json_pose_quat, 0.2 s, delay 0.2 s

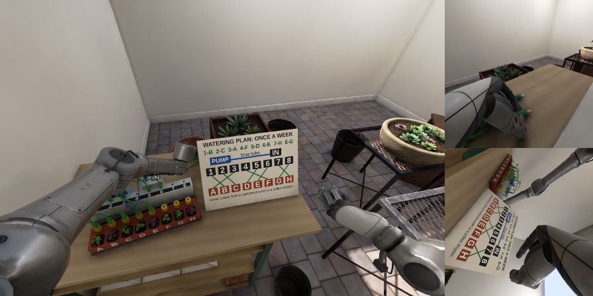R 503 -276 241, 98 3 -21, 1 97 23, 15, tips 15 29 134, 16 73 136, 7 47 80, -11 43 71. L 799 124 3, -4 -56 -83, -100 7 0, 0, tips 18 -39 121, 20 -60 122, 7 -47 72, -11 -45 63. Base. Head 8 42. Camera 139 9 715, 73 10 -67, 13 -99 0
{"right": {"position": [0.503, -0.276, 0.241], "rotation": [0.623, 0.078, 0.774, 0.084], "gripper": 0.015, "thumb": [0.015, 0.029, 0.134], "index": [0.016, 0.073, 0.136], "middle": [0.007, 0.047, 0.080], "ring": [-0.011, 0.043, 0.071]}, "left": {"position": [0.799, 0.124, 0.003], "rotation": [0.213, 0.650, -0.701, 0.201], "gripper": 0.000, "thumb": [0.018, -0.039, 0.121], "index": [0.020, -0.060, 0.122], "middle": [0.007, -0.047, 0.072], "ring": [-0.011, -0.045, 0.063]}, "base": [0.000, 0.000, 0.000], "head": [0.131, 0.732]}

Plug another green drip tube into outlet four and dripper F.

{"right": {"position": [0.504, -0.276, 0.241], "thumb": [0.015, 0.028, 0.134], "index": [0.016, 0.072, 0.136]}, "left": {"position": [0.799, 0.124, 0.009], "thumb": [0.020, -0.059, 0.112], "index": [0.023, -0.043, 0.113], "middle": [0.007, -0.048, 0.068], "ring": [-0.011, -0.046, 0.059]}}
